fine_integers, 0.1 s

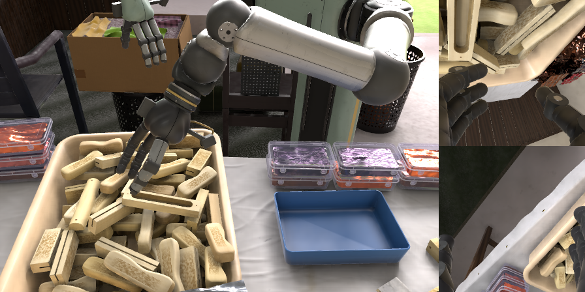R 509 -196 246, 0 0 -100, 0 100 0, 126, tips 0 -75 145, 23 74 147, 0 74 147, -23 74 147. L 771 193 199, 65 -3 -76, 41 86 31, 53, tips 0 36 145, 23 -35 146, 0 -35 146, -23 -35 146. Camera 1017 690 640, -54 -61 -57, -75 66 0
50950,-19597,24578,0,-31395,40,12610,0,-7532,14508,2303,7365,14673,0,7365,14673,-2303,7364,14673,77108,19346,19850,6637,23474,2007,5308,0,3608,14469,2303,-3469,14642,0,-3470,14642,-2303,-3471,14642

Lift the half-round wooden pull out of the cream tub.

50933,-19621,24572,-2,-31402,25,12610,0,-7528,14510,2303,7360,14675,0,7360,14675,-2303,7360,14675,79449,16493,19716,4617,24314,1992,5356,0,3618,14460,2303,-3502,14647,0,-3501,14647,-2303,-3501,14646
